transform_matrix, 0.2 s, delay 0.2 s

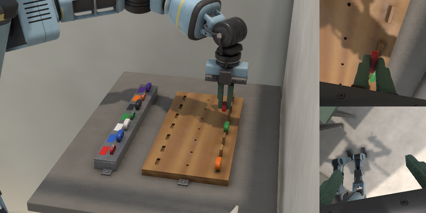R 331 -320 332, 0 0 -100, 0 -100 0, 110. L 501 604 79, 0 0 -100, 83 55 0, 12. Base. Camera 1327 -462 720, -64 63 -44, 70 72 1
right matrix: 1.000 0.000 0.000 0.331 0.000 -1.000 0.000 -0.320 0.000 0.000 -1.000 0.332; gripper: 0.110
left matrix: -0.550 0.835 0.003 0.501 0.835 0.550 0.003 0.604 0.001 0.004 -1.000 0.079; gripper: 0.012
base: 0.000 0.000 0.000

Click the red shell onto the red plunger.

left matrix: -0.550 0.835 0.001 0.482 0.835 0.550 0.001 0.516 0.000 0.002 -1.000 0.084; gripper: 0.000
